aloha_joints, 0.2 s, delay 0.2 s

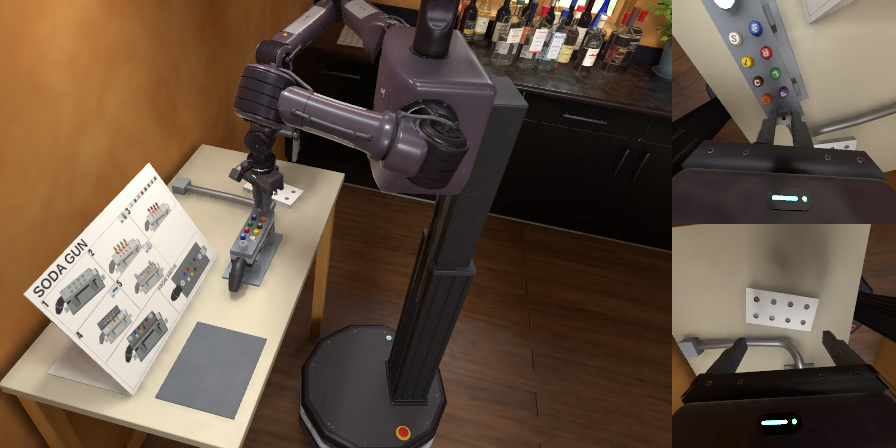R joints 105 69 -120 125 -73 -5 70, 366 -282 1017, 0 0 -100, -96 27 0, 110. L joints 103 -8 -122 92 -55 12 56, 389 -81 981, 0 0 -100, 72 -69 0, 21. Torso joints 861. Base. Camera 314 929 1812, -9 -75 -66, -100 5 9
[1.805, -0.147, -2.135, 1.604, -0.964, 0.213, 0.984, 0.19, 1.828, 1.196, -2.092, 2.178, -1.280, -0.088, 1.220, 1.00, 0.861, 0.000, 0.000, 0.000]

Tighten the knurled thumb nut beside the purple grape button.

[1.846, -0.165, -2.168, 1.620, -0.919, 0.241, 0.127, 0.00, 1.832, 1.197, -2.089, 2.183, -1.286, -0.084, 1.225, 1.00, 0.859, 0.000, 0.000, 0.000]
